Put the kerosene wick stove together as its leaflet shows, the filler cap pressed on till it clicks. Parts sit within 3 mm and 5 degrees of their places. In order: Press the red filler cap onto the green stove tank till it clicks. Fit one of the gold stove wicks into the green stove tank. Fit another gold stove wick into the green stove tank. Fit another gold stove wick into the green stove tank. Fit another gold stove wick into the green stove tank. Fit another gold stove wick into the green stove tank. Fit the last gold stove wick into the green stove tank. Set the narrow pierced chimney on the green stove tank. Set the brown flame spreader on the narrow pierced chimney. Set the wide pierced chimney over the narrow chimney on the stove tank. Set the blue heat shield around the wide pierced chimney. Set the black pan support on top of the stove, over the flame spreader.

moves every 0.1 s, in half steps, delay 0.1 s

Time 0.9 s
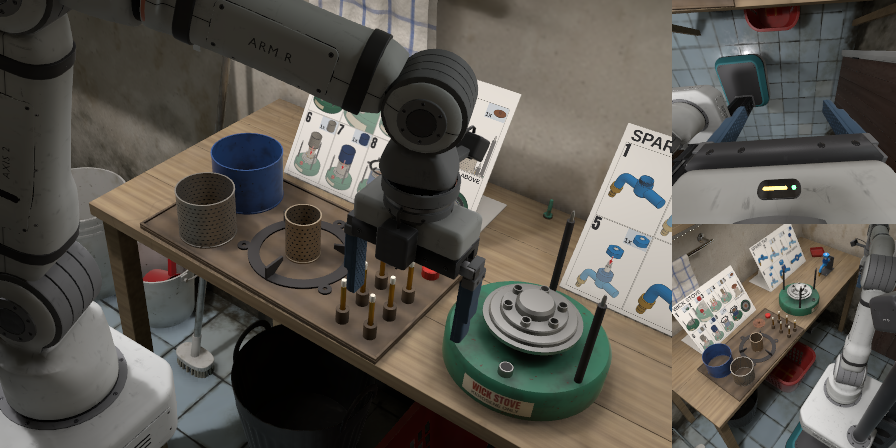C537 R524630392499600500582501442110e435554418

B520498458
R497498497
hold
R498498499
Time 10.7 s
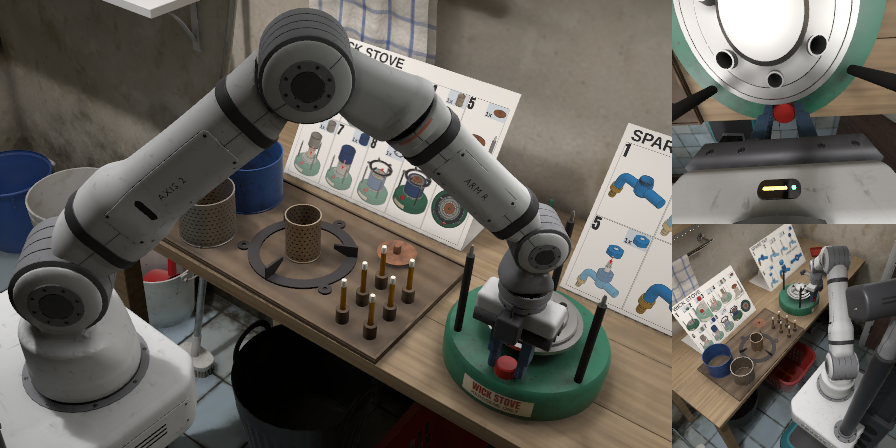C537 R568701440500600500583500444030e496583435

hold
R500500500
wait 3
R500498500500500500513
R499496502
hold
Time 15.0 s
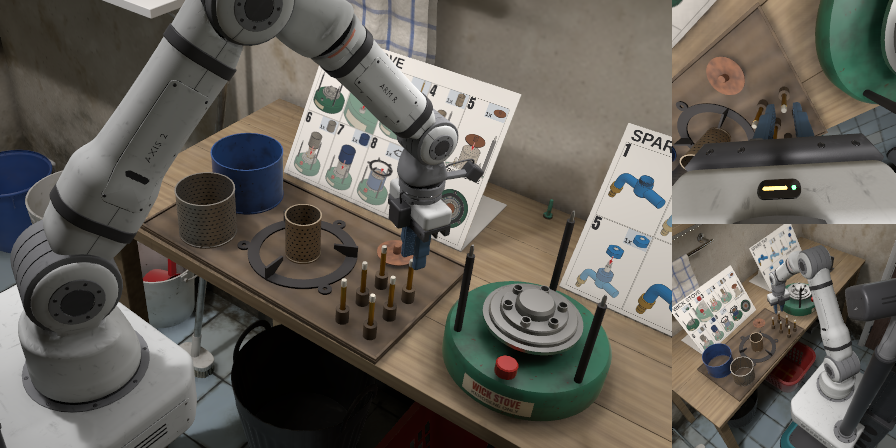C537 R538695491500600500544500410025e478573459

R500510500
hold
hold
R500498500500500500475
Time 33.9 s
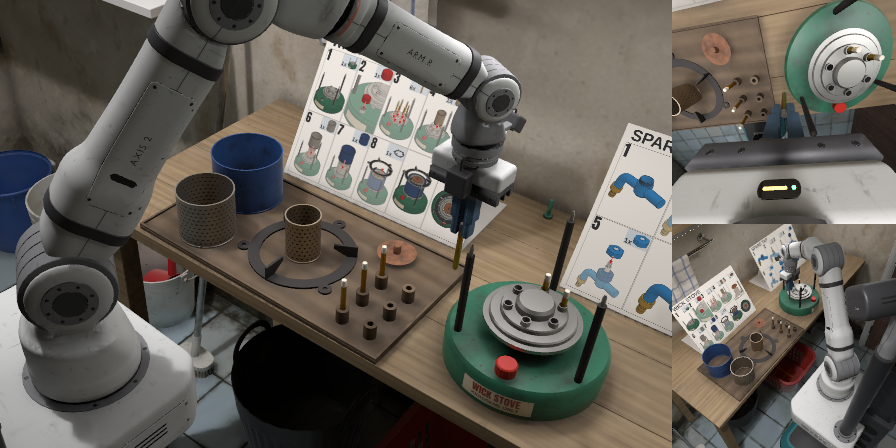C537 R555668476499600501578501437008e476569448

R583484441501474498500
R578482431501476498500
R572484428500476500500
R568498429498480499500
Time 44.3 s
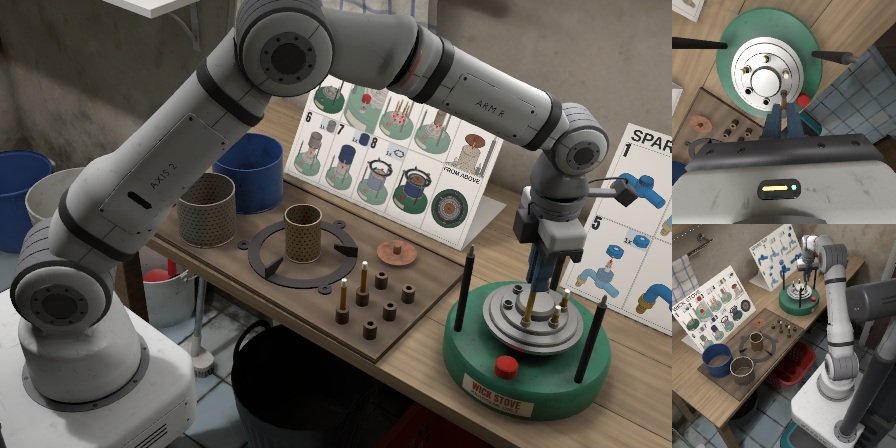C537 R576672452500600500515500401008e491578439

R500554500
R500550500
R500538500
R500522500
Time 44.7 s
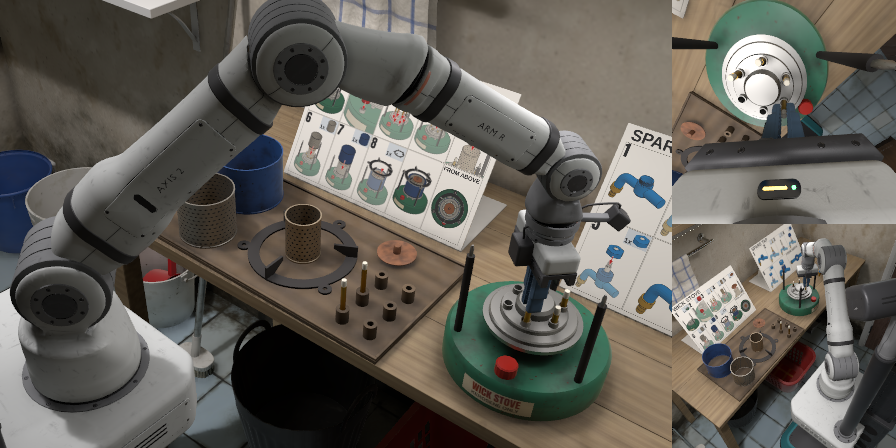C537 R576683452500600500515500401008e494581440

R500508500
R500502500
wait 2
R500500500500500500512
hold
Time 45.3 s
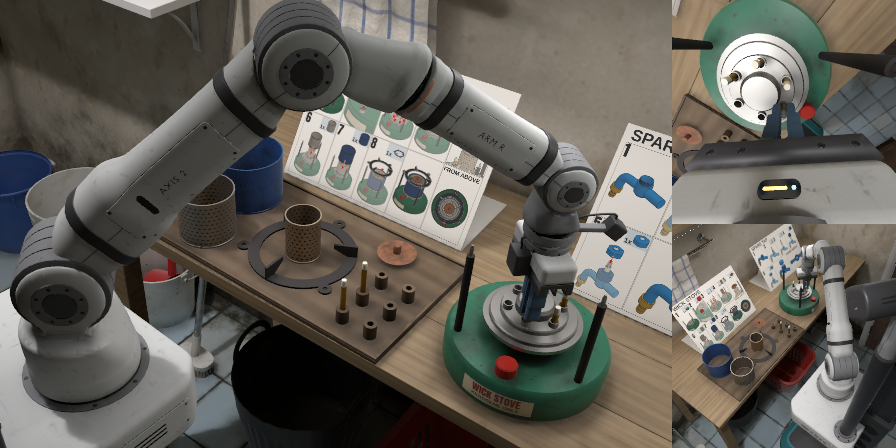C537 R576686452500600500515500401008e495582440

hold
hold
hold
hold
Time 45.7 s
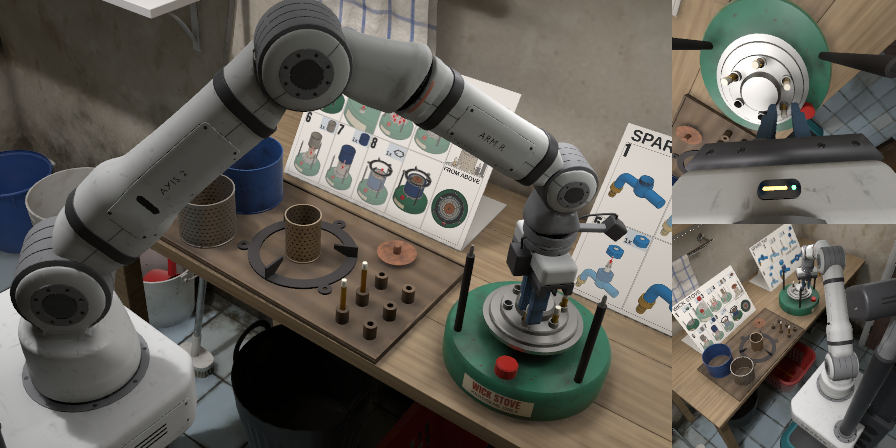C537 R576686452500600500515500401020e495582440

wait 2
R498476499
R497454503
R487444526
R474454553500498500500
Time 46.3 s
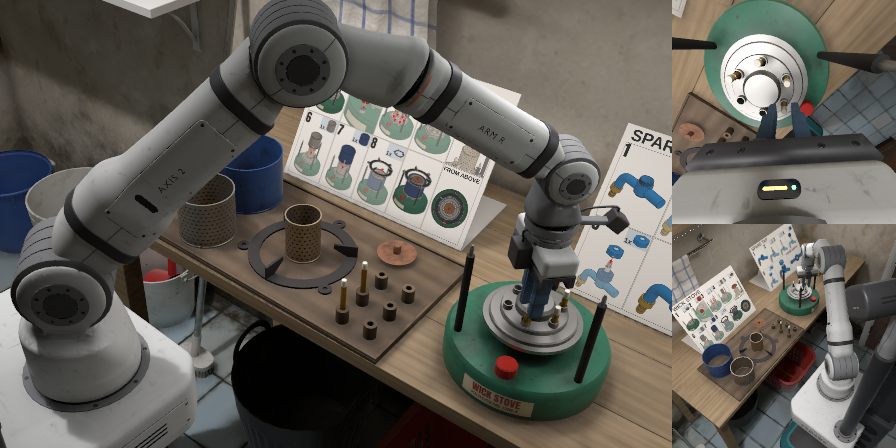C537 R576681452500600500515500401020e493581440

R461476579500496500500
R452496591500496500500
R449508594500496500500
R443512593500494500503
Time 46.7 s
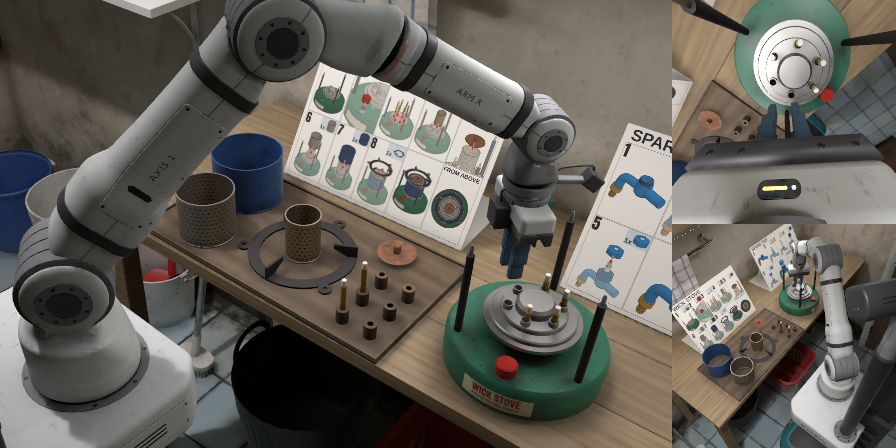C537 R569675466500600500517500401020e487576446

R431512581
R418512568502496501500
R405512548502494501500
R397512531500494500500
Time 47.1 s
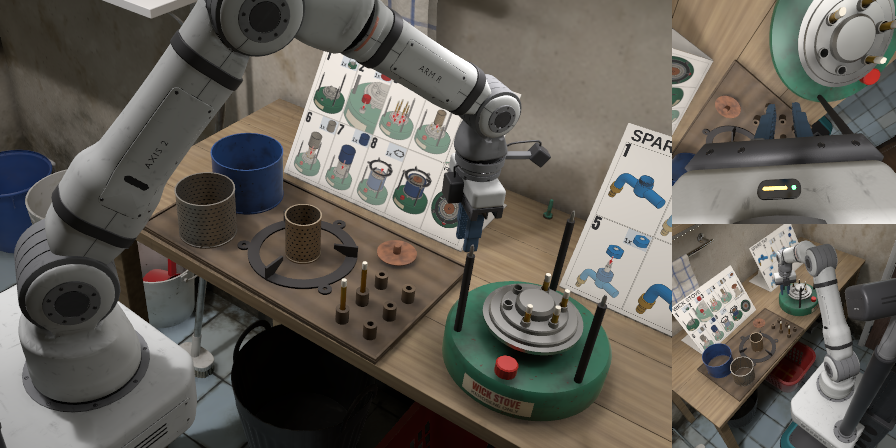C537 R554678484501600500520500402023e479572453

R393512516500496500500
R393514507499496502500
R400522505501496502500
R410532504
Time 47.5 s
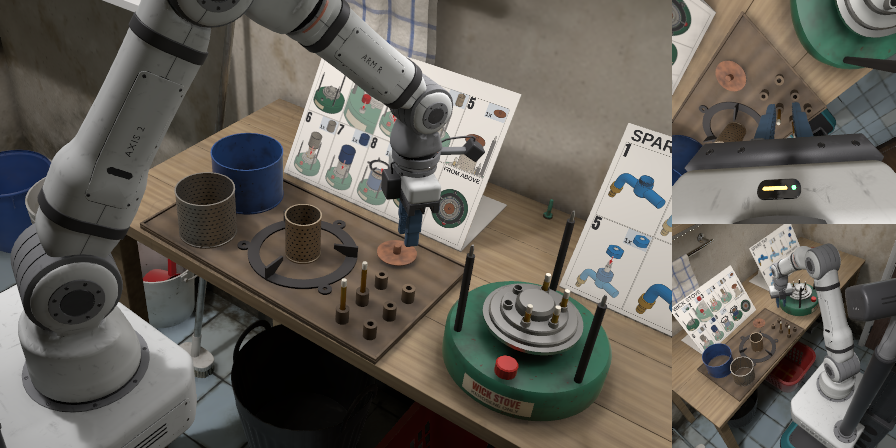C537 R532681488501600500523499403023e467565453

R440540501500498500500
R473540501
R493526502
hold
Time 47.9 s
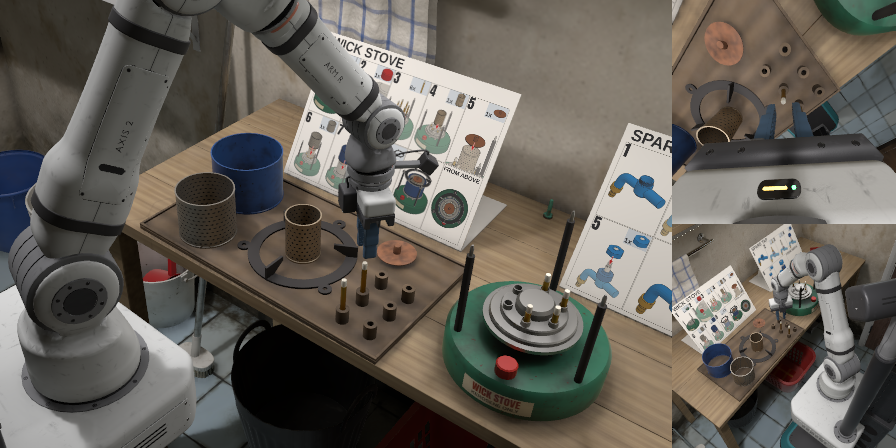C537 R519688488501600500525500403023e463563454

R498500499
hold
R501502498
R501514498499500502500
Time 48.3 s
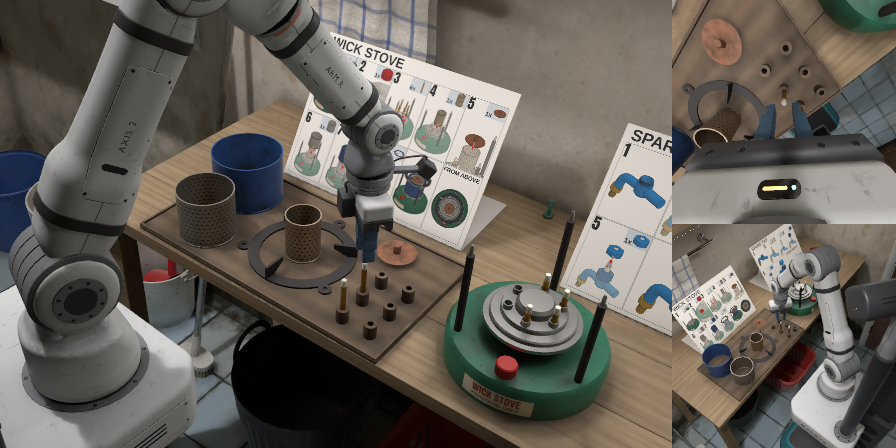C537 R519690488501600500525500403023e463563454

R501526498
R502534501
R500534500
R498526499
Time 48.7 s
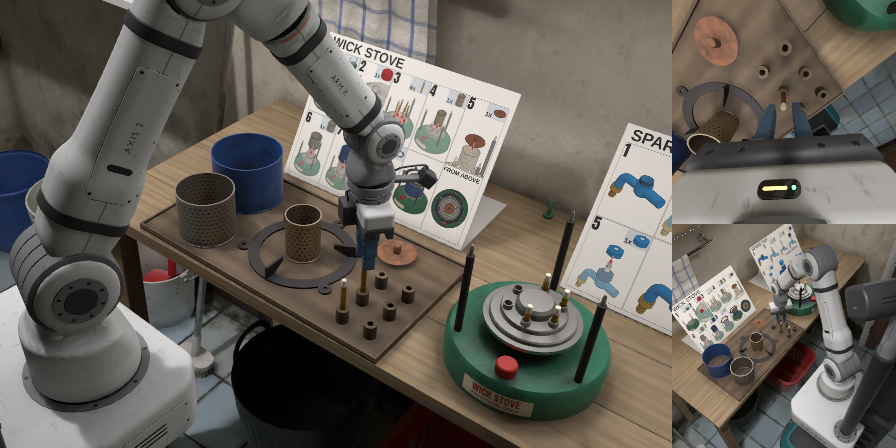C537 R519694488500600500525500403023e466565456

R500516500
hold
hold
R502500501502502501477
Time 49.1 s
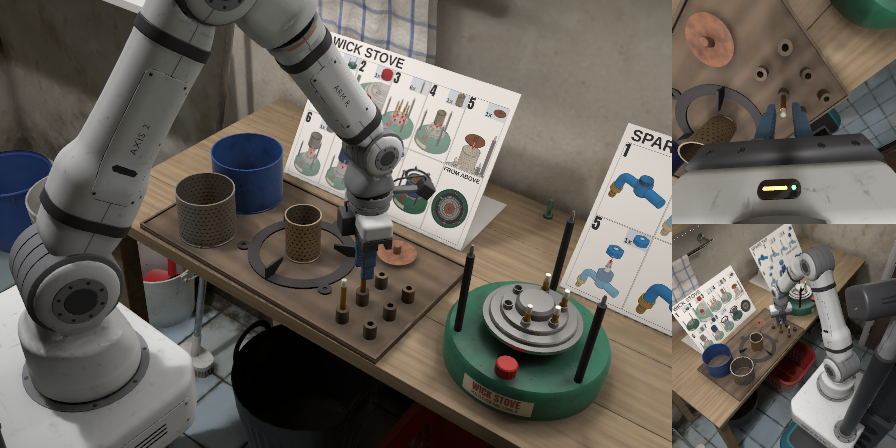C537 R519698488500600500525500403023e469567457

hold
R500500500500500500500
hold
hold
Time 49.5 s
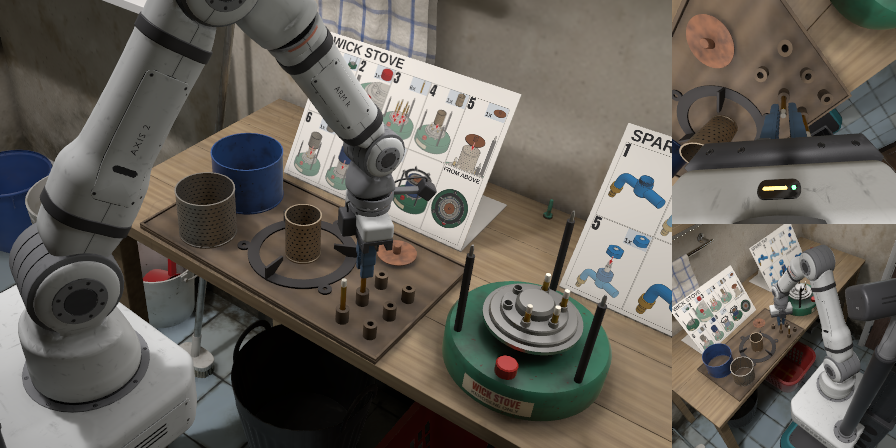C537 R519698488500600500524500403009e469567457

hold
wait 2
R500488500
R500476500
R500462500
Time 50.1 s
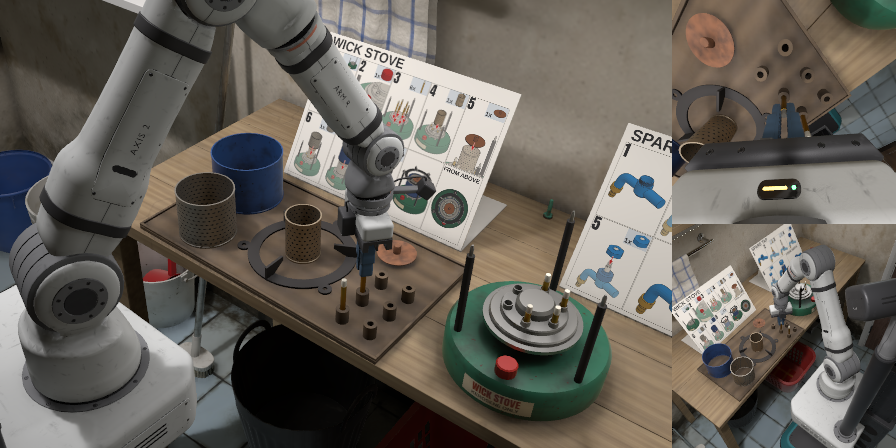C537 R519698488500600500525500403008e468567457

R504450499
R523438500
R548432500
R575440499
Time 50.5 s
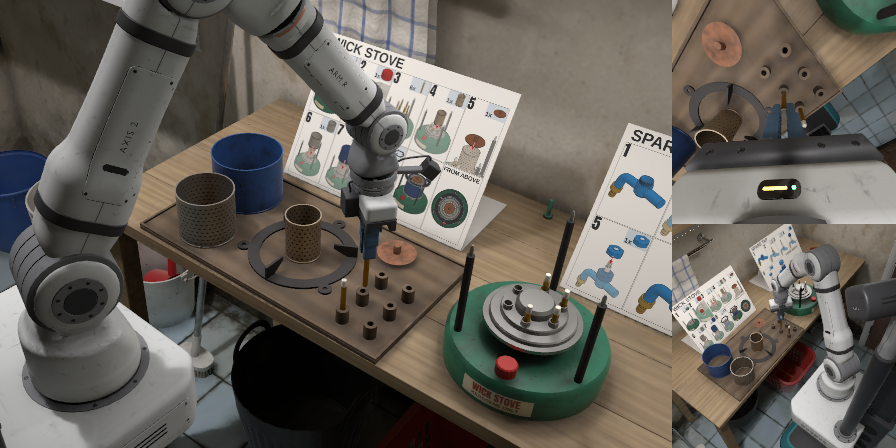C537 R521687488500600500525500403008e464563454

R596450498
R605458492
R604462488
R602462475
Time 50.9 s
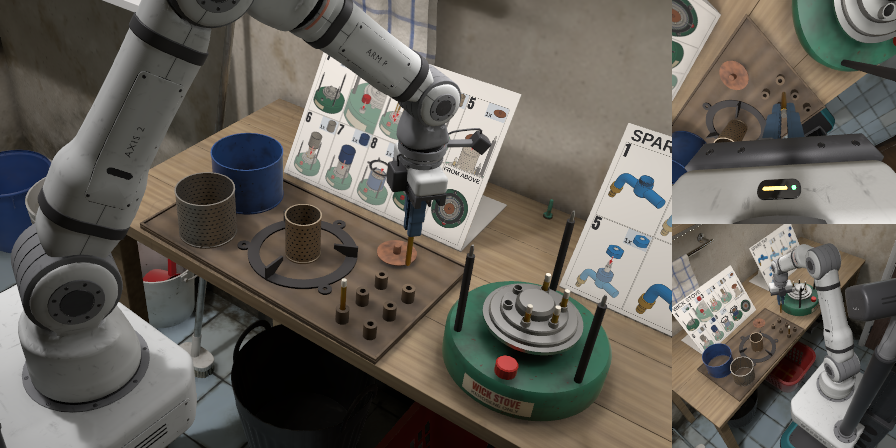C537 R539676488499600500525500403008e470566453

R598462463
R593462452
R589464443
R584472439
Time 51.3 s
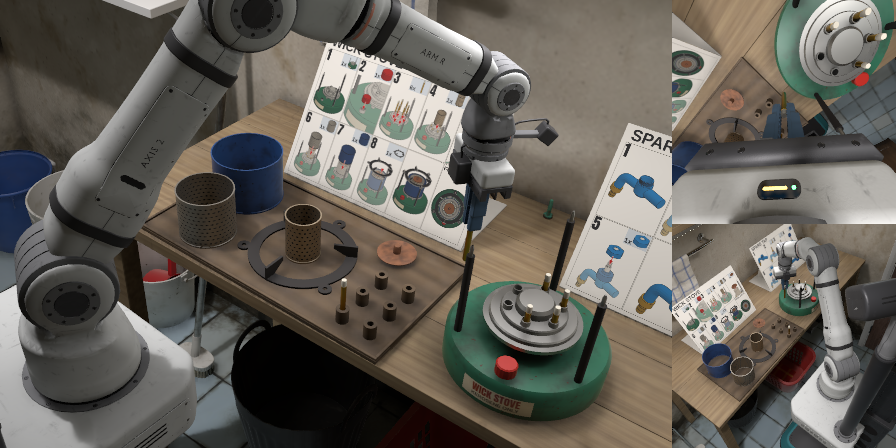C537 R560668481499600500525500403008e480572451

R577488441
R552512460
R526528480
R507524496
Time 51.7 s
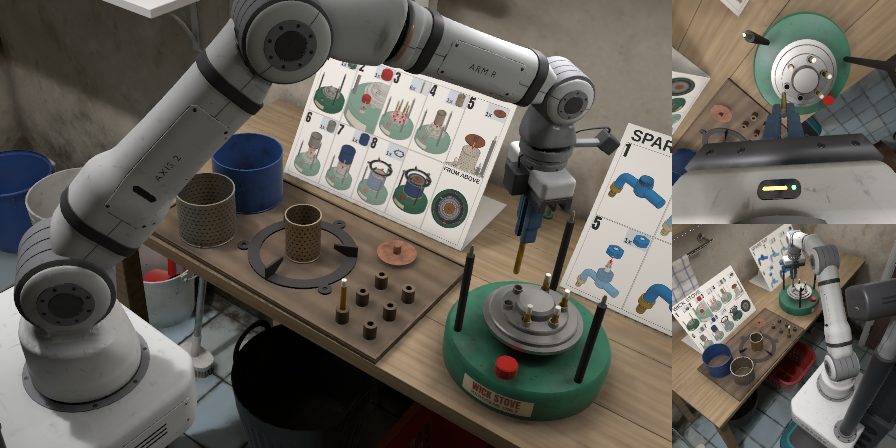C537 R575666470499600500525501403008e490579447

hold
hold
hold
hold
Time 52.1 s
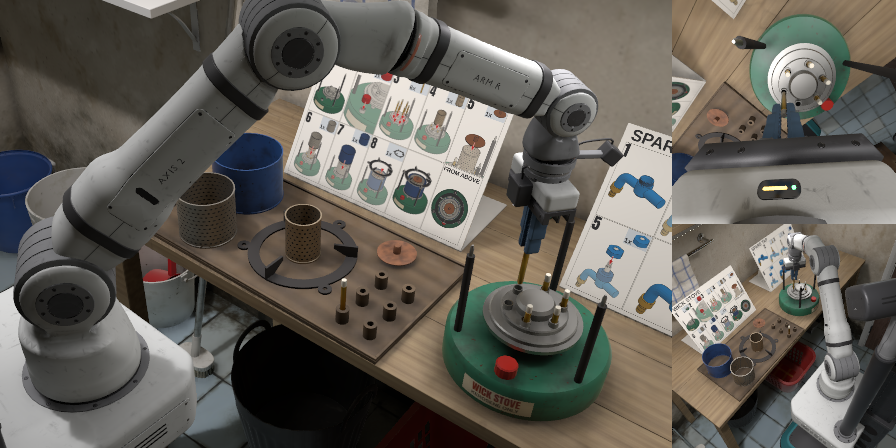C537 R576669469500600500525500403008e491580447

R500506500
R499514498
R499520498
R500522500
R500532500
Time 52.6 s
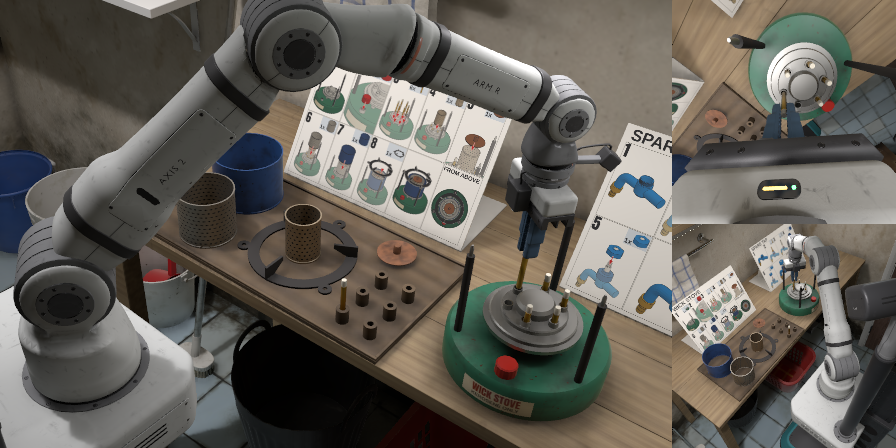C537 R576671469500600500525500403008e492580447

R500544500
R500552500
R500552500
R500540500
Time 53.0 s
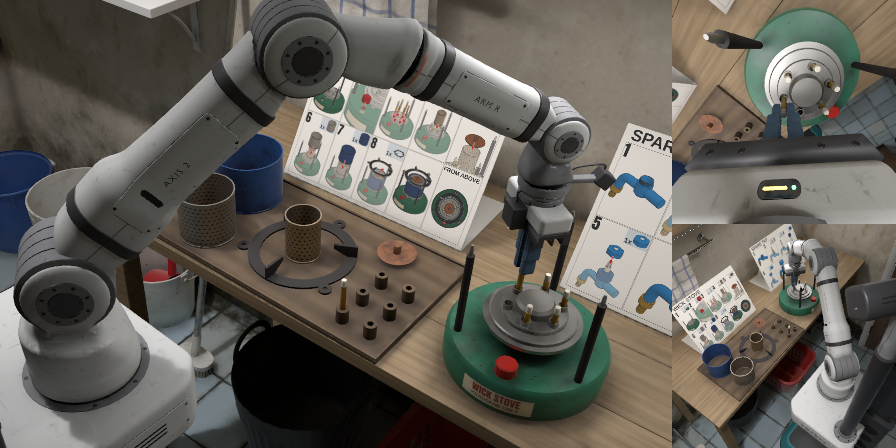C537 R576680469499600500525500403008e494583448

R500524500
R500510500
hold
hold
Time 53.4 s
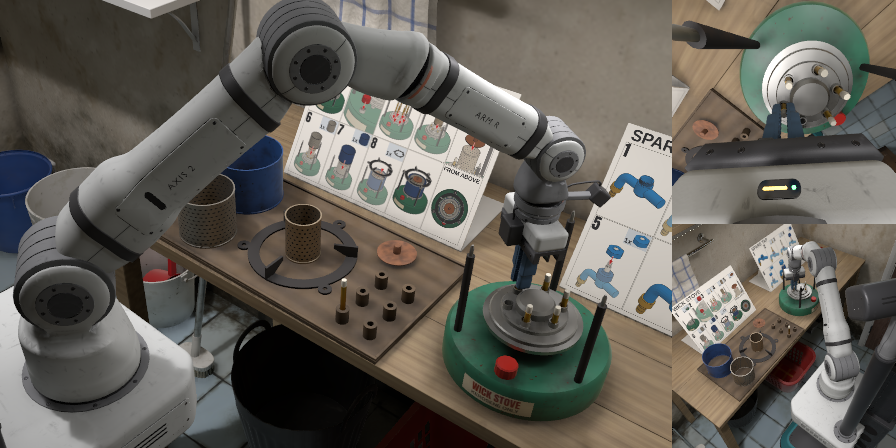C537 R576686469500600500525500403008e496585448

R500500500
hold
hold
hold
R500500500500500500512
R500502500
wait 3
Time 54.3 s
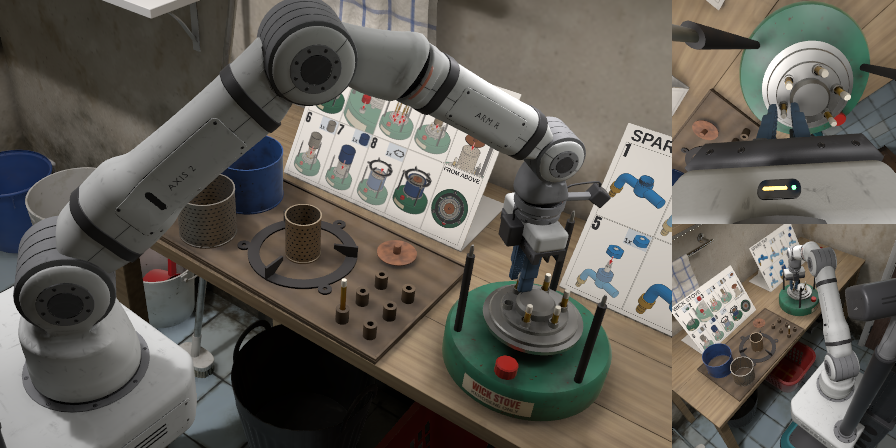C537 R576686469500600500525500403020e496585448

hold
hold
R500478500
R496456501
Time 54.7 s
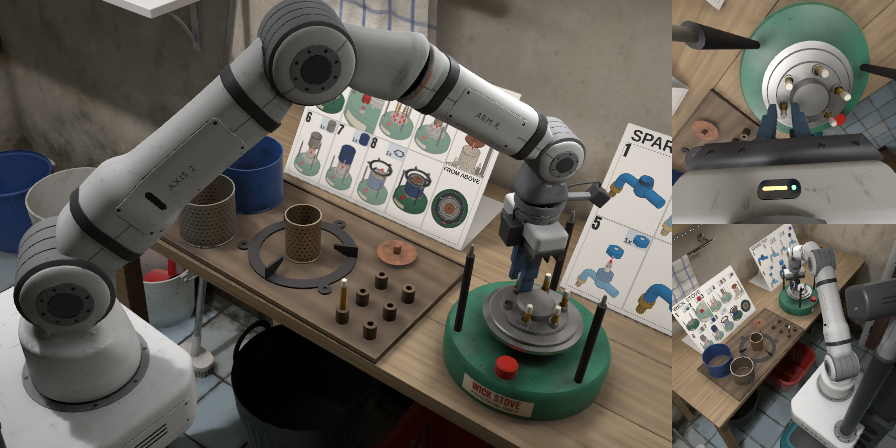C537 R576686469500600500525500403020e496585448

R470446513
R442452526
R416474538
R402496543
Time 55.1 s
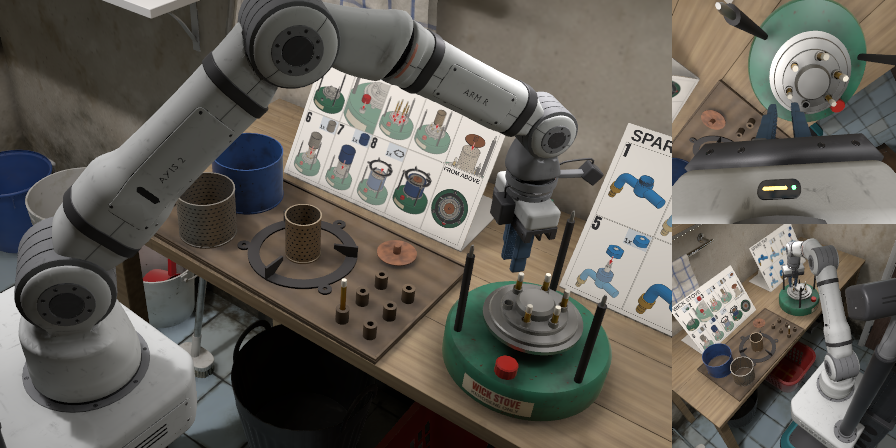C537 R570677472500600500525500403020e489578448

R395510539
R390514534500500500503
R387514522
R386512510500500500504
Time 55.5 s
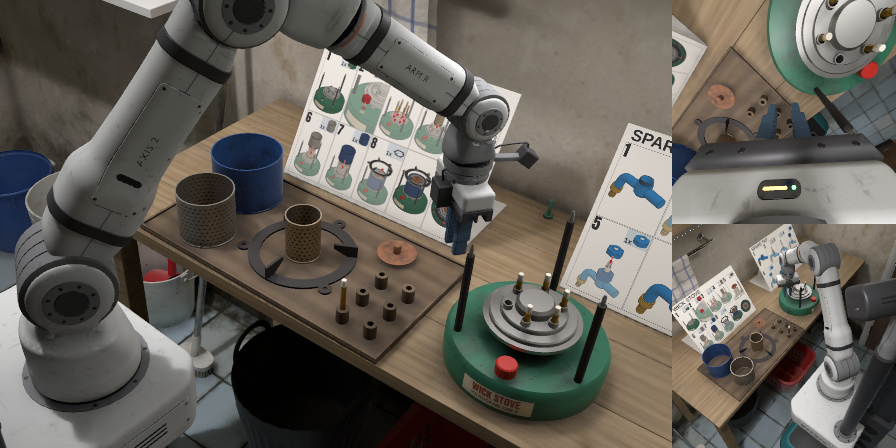C537 R549677480500600500525500403020e475569450

R387512498
R388514487
R392524485
R405534486
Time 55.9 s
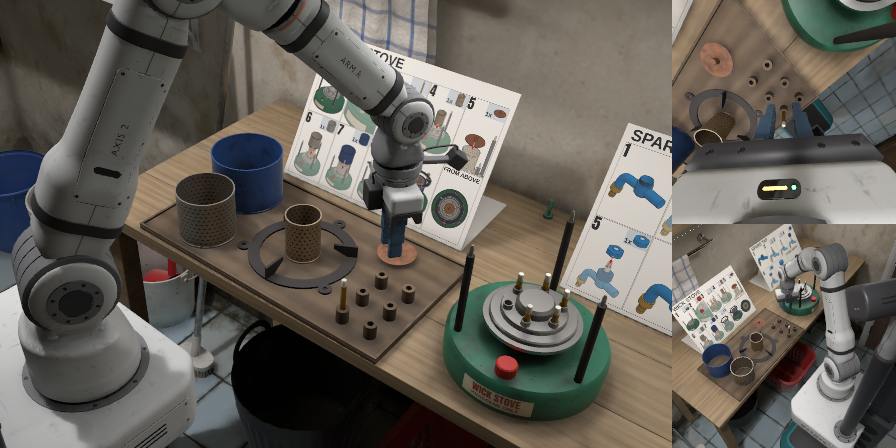C537 R525680480501600500525500403024e461561448

R437540490
R469540494
R490528497
hold
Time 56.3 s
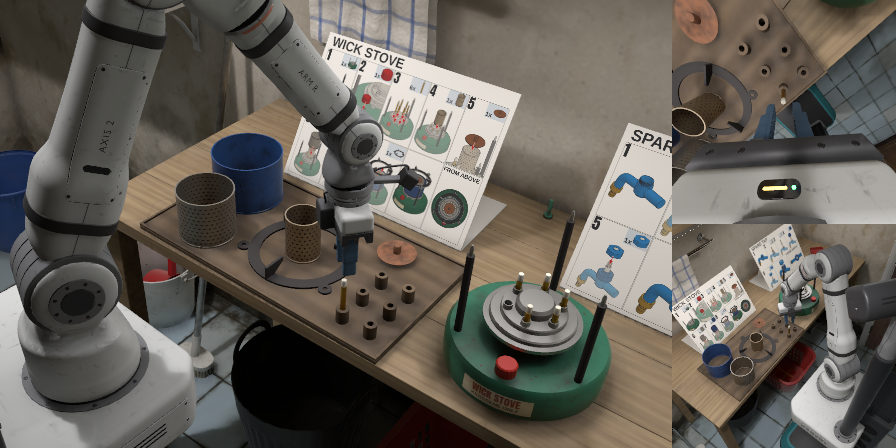C537 R510688477501600500525500403024e456559448

hold
hold
R501514502
R501528502501500502500
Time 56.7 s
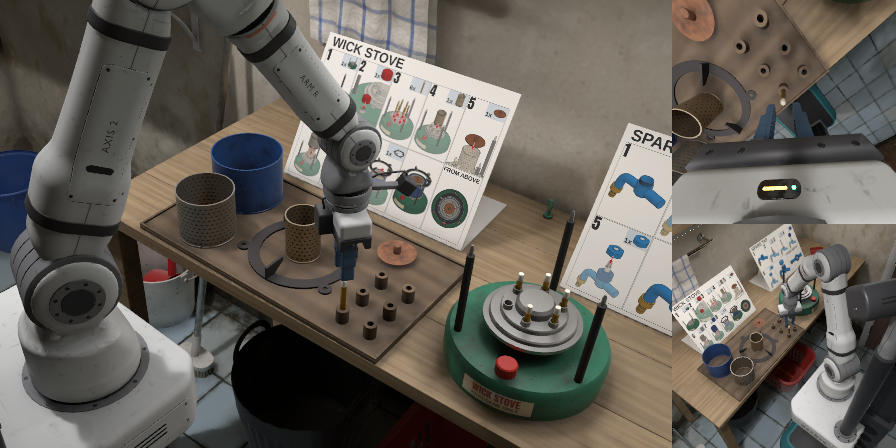C537 R510689477500600500525500403024e457559448

R501536502
R502534501
R500526500
R500516500
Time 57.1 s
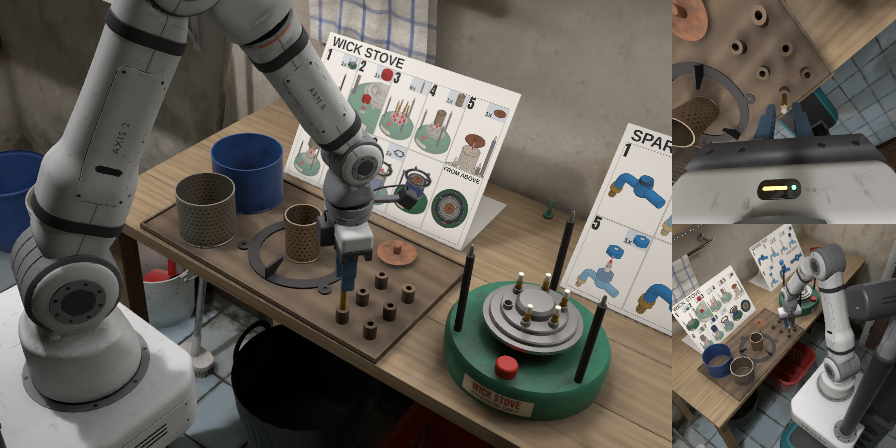C537 R510696478499600500525501403024e462562451

hold
hold
hold
R500500500500500500476
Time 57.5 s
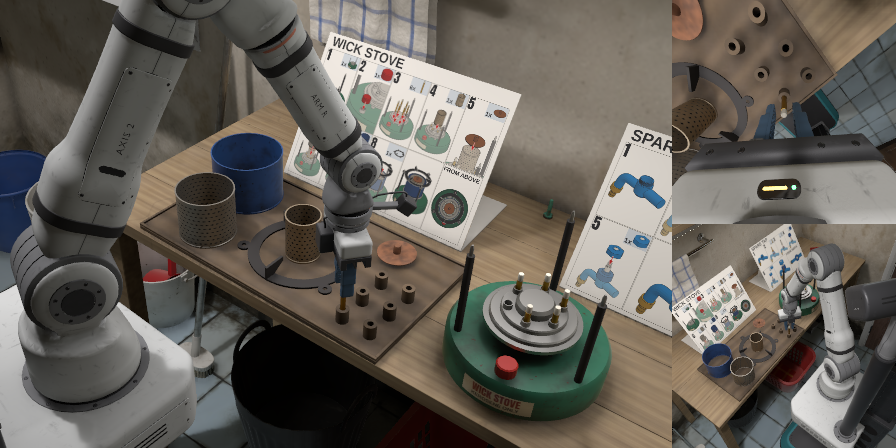C537 R510698478499600500525501403024e464563451

hold
hold
hold
hold
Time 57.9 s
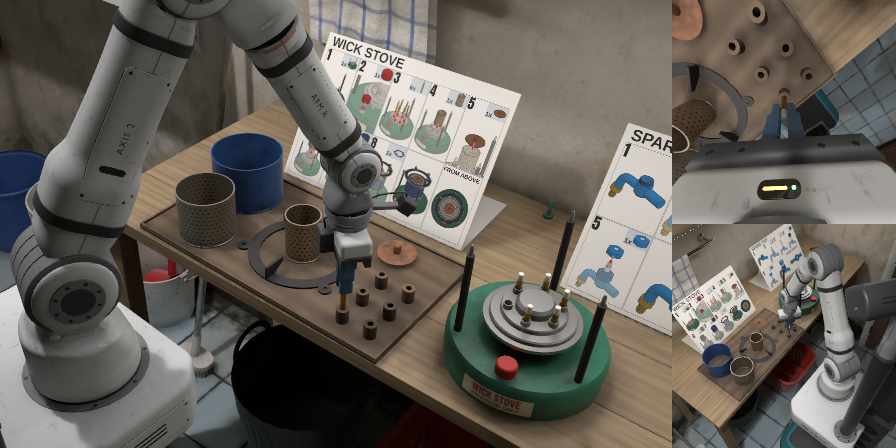C537 R510698478499600500525501403008e464563451

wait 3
R500490500
R500476500
R500460500
R502450501
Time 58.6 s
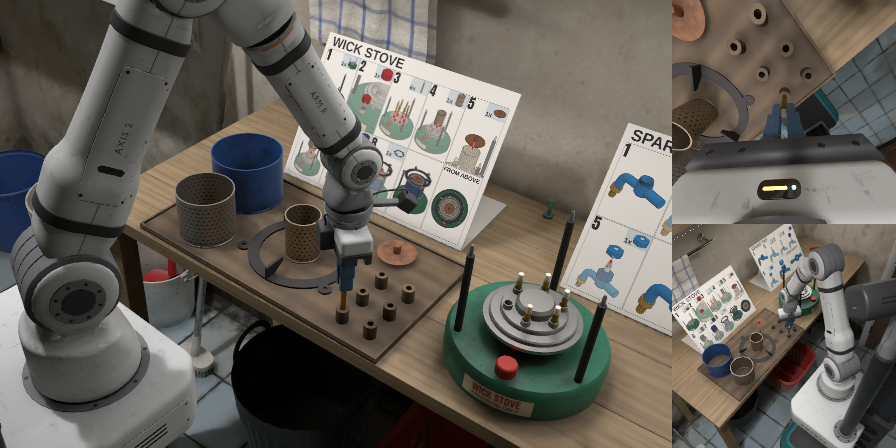C537 R511696478499600500525501403008e462562451

R521440506
R545436512
R571444520
R588456527
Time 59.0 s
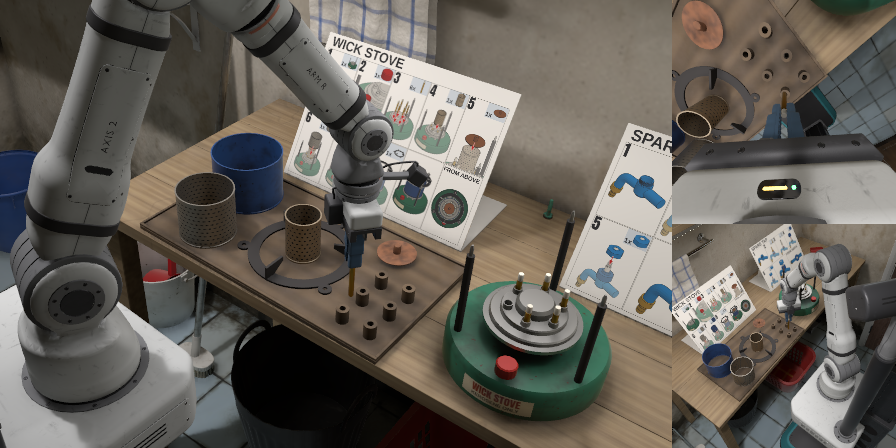C537 R515684479499600501525501403008e457559447

R598466527
R600468522
R601466508
R600464491
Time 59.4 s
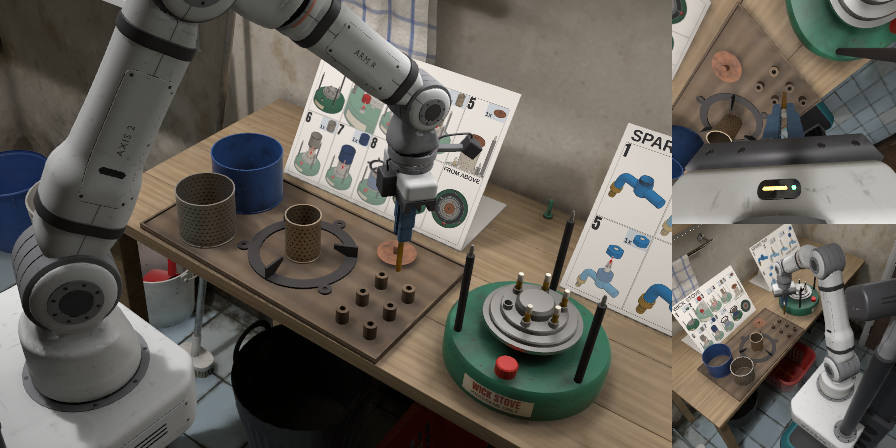C537 R535676484499600500524501403008e466564450

R593464466
R584466447
R575466433
R571470425
